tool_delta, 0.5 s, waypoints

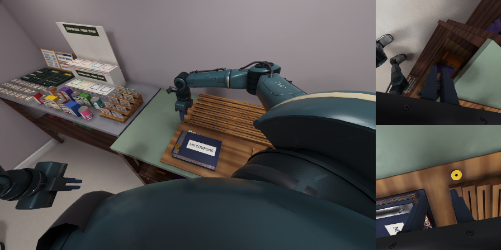R -22 499 506, 0 100 -1, 34 1 94, 40. L -378 457 133, 9 96 27, 0 -27 96, 7. Base. Head -35 49. Camera 610, 0 75 66, 100 0 0

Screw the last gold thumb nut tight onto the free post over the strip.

R509550543499501501500 L500500500500500500501 B500500500
